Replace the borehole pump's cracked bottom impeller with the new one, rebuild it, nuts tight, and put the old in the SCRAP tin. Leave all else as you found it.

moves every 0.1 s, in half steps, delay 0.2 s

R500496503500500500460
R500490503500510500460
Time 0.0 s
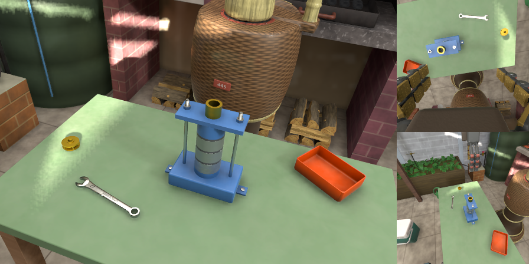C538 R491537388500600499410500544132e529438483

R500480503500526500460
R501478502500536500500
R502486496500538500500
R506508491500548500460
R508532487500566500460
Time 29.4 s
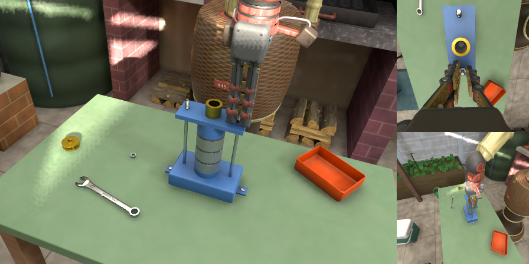C538 R522587371500600500533500594012e534455456

R498496501500488500500
R498496501500476500500
R498496501498458501500
R498496501497438500500
R497496502499416498500
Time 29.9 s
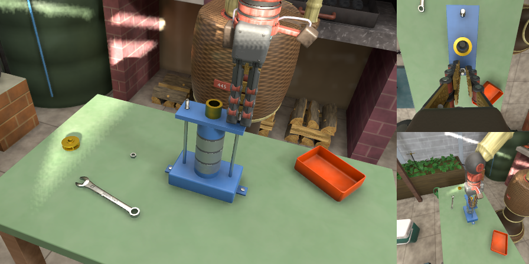C538 R523587371500600501525499597012e534456456

R497496502500398500500
R498496504500388500500
R500496503498386501500
R501496504500386500500
R502496506500394500500
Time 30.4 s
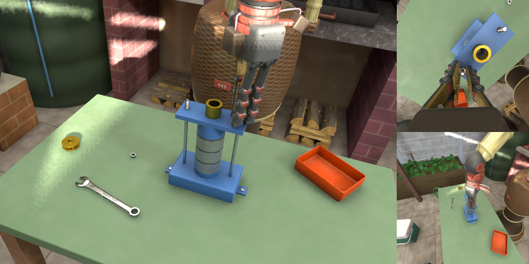C538 R522587370500600500450500586013e534455456

R500496507502434499500
R502496509502474499500
hold
hold
R500496503500500500500
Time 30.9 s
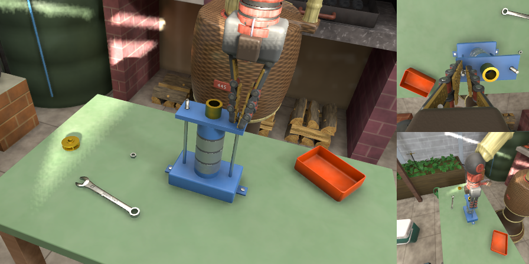C538 R522587370500600499406500533012e535455456

hold
hold
hold
R500498503
hold
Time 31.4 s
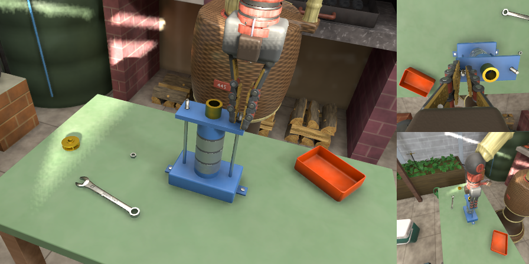C538 R522587370500600499405500532012e535456456

hold
hold
R500498503500500500510
R500498503500500500506
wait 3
R498496501
hold
R499496498
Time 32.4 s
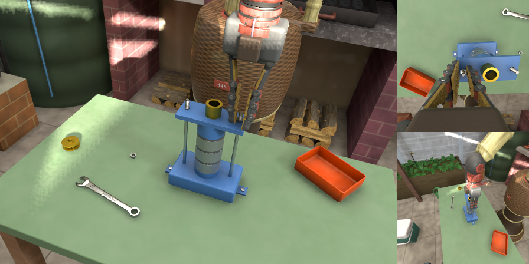C538 R523587370500600499405500532018e535456455

R501494492
R497494485
R485494483
R482496493
R491496514
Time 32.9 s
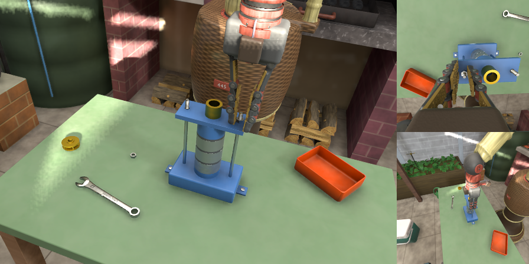C538 R522587368500600500405500532018e535457454

R502494533500500500500
R510496550
R514496552
R513498545
R510498520
